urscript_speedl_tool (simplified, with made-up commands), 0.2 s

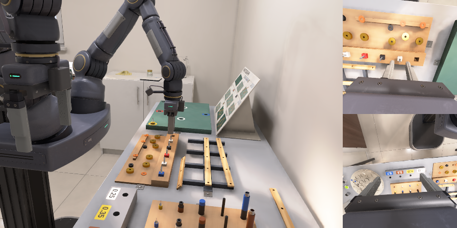R -216 175 412, 0 100 0, 13 0 99, 110. L 13 353 886, 0 100 0, 12 0 99, 31. Base. Camera 430, 1 31 95, 100 -4 0

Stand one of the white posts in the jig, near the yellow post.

right: speedl(in_tool([0.000, 0.000, 0.000, 0.00, 0.00, 0.00]), a=5)
right: rq_move(0)
left: speedl(in_tool([-0.004, -0.004, 0.003, 0.00, 0.00, 0.00]), a=5)
left: rq_move(183)
set_base([0.000, 0.000, 0.00])
